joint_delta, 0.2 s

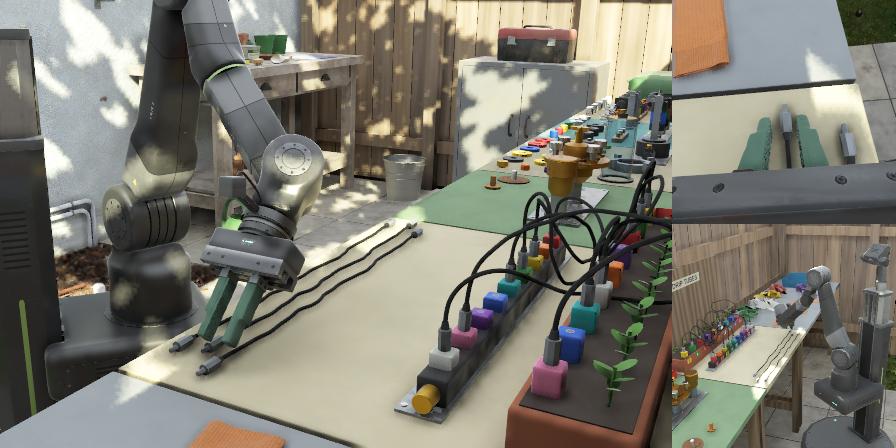R joints 70 30 103 -62 50 -65, 56 -522 41, -55 -44 -71, -61 79 0, 24. Torso joints 265. Base. Camera -136 -1300 405, 38 88 -28, 92 -39 1

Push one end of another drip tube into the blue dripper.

R503505501495496505500 B500500500
